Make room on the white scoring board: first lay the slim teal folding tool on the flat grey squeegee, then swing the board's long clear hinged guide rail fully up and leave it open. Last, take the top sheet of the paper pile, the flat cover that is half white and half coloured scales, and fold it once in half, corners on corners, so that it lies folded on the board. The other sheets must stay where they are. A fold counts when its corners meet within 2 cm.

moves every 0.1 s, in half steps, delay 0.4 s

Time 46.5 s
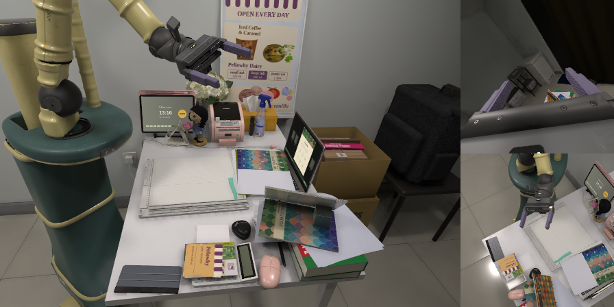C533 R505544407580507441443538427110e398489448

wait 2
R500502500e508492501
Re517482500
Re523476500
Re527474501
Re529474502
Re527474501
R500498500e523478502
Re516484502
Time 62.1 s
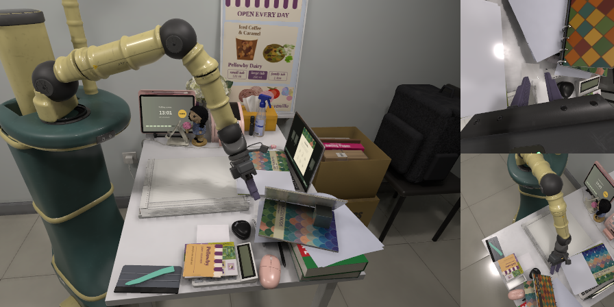C533 R529654421542582461514452414030e467537442

R500502494
hold
hold
hold
R498482518
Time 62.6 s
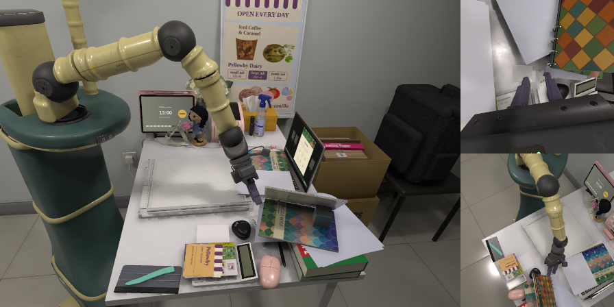C533 R529655417542582461514452414031e467538438

R496468541503500499540
R501474568513502494540
R509488584524506492540
R514498588529506489540
R515502588530506487534
R514504588530508487500
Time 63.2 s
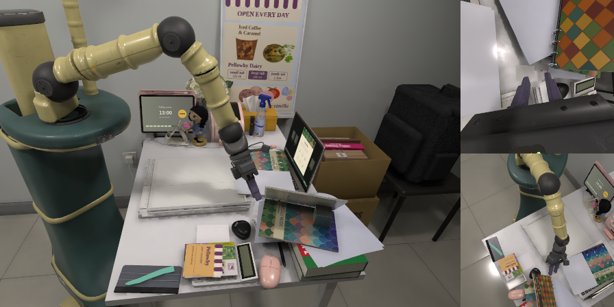C533 R529651423542582462514453413047e465534441

R514502586533508486500e505514474
R516502586533506486500e506520466
R514504586530504487500e508528471
R510514586523504489500
R503526582517504493500
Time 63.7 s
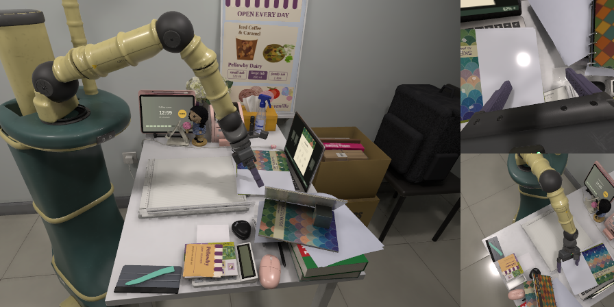C533 R533651447550585482503478403110e466534440

R498528565
R494524542503500497500
R495514521
hold
hold
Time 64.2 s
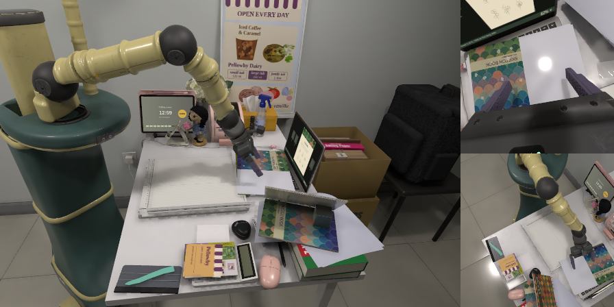C533 R535655470557582499498500400110e469543439

hold
R504512501
R508524503500498500500
R507524505
R503518503
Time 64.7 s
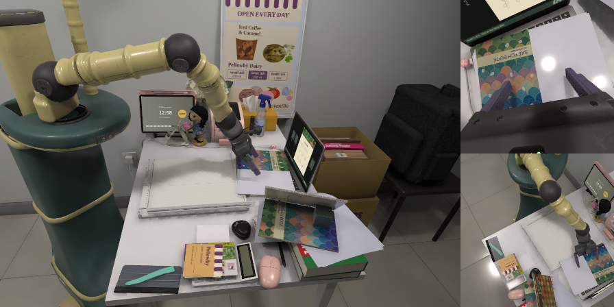C533 R534657474558582499498500400110e469546440

R500514500
R500512500
R498512499
hold
hold
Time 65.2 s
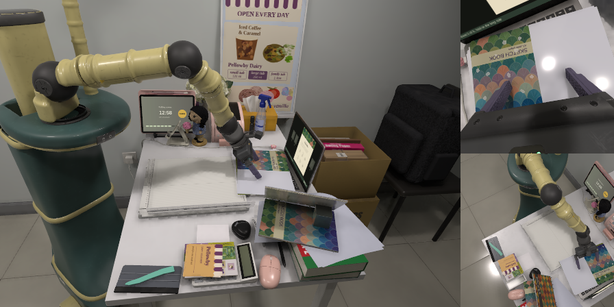C533 R536662474558582500499500400110e471550441

R498514499
R498516499499500502495
hold
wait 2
R499516497499500504493
hold
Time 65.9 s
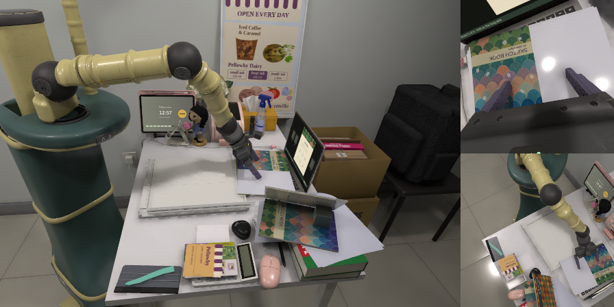C533 R536662474559581500499500400107e471551441

R499514497499500502493
hold
R499512497499500504492
hold
R498512499499500502490
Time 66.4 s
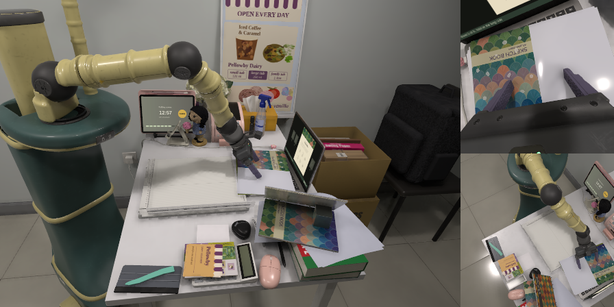C533 R536662475558581500499500400097e471551441

hold
R497510497499500502490
R499510497499500502490
R498510499499500502496
hold
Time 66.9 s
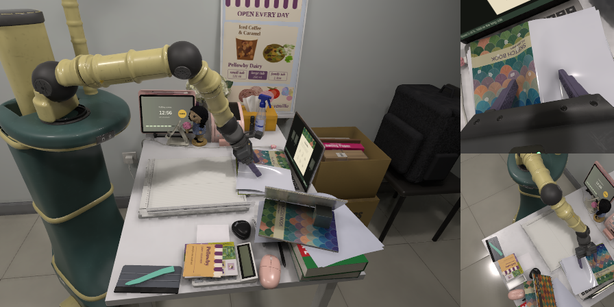C533 R536662475558581500499500400083e471551441

R496510499501502503490
R496510499501502503490
R498508499499500502490
R498506499499500502490
R498502499499500502490
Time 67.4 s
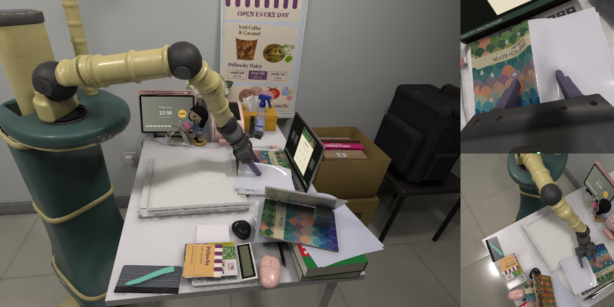C533 R536662475558581500499500400064e471551441

R496498499499500502490
R498492499499500502490
R498486499499500502490
R498480499500500500490
R500478500500500500490
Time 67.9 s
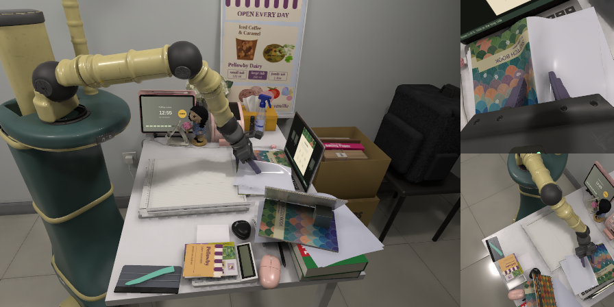C533 R536662474558581499499500400046e471550441

R500476500500500500490
R500472500500500500490
R500468500500500500491
R500452500500500500491
R500434500500500500495e480444502
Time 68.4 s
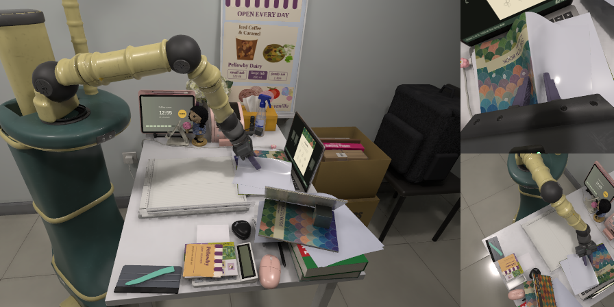C533 R535657474558582499499500400019e469545442

R500420500e473434503
R501422498e471436509
R500452500
R500484500
hold
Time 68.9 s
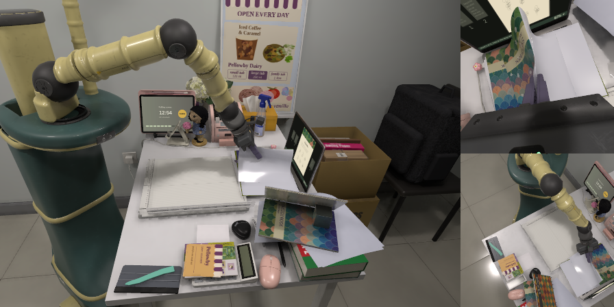C533 R535644474558582499499500400002e465532442

hold
R499498502
hold
hold
R476484496
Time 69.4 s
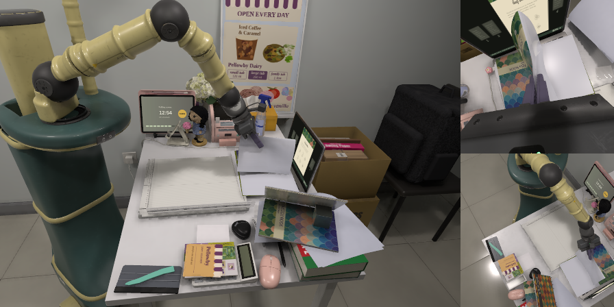C533 R536635474558582499499500400002e462527444

R450466491
R428460483492498499500
R416468473483498500500
R414484467474496501500
R418498462466496499500
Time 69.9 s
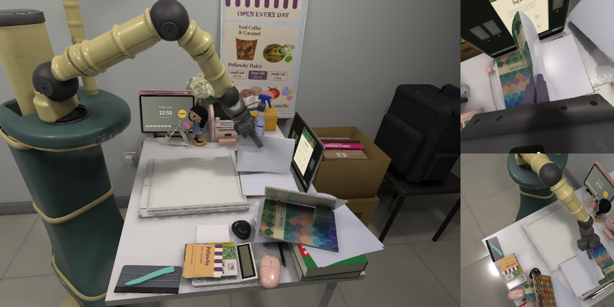C533 R532633474558582499499500400002e460522442

R420504461463496497500
R421502459462496499500
R421502459464494500500
R420502461464494500500
R420500461462496499500e508510539
